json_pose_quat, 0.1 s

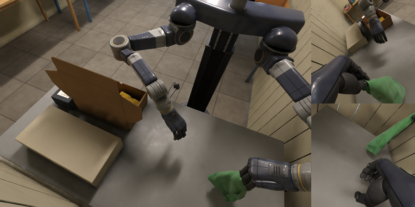R 469 -64 922, 0 1 -100, 31 95 1, 35, tips 15 22 124, 21 72 125, 4 72 125, -12 73 122, -27 75 109. L 616 204 1097, 0 0 -100, -3 100 0, 0, tips 14 -43 124, 22 -50 125, 2 -48 125, -12 -47 122, -28 -49 109. Base. Camera 858 -24 1642, -55 -21 -81, -40 92 4
{"right": {"position": [0.469, -0.064, 0.922], "rotation": [0.001, 0.159, 0.987, 0.003], "gripper": 0.035, "thumb": [0.015, 0.022, 0.124], "index": [0.021, 0.072, 0.125], "middle": [0.004, 0.072, 0.125], "ring": [-0.012, 0.073, 0.122], "little": [-0.027, 0.075, 0.109]}, "left": {"position": [0.616, 0.204, 1.097], "rotation": [0.001, 0.014, -1.000, 0.001], "gripper": 0.000, "thumb": [0.014, -0.043, 0.124], "index": [0.022, -0.050, 0.125], "middle": [0.002, -0.048, 0.125], "ring": [-0.012, -0.047, 0.122], "little": [-0.028, -0.049, 0.109]}, "base": [0.000, 0.000, 0.000]}

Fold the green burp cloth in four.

{"right": {"gripper": 0.036, "thumb": [0.015, 0.021, 0.124], "index": [0.021, 0.073, 0.125]}, "left": {"thumb": [0.020, -0.079, 0.104], "index": [0.018, -0.028, 0.115], "middle": [0.005, -0.037, 0.120], "little": [-0.028, -0.050, 0.109]}}
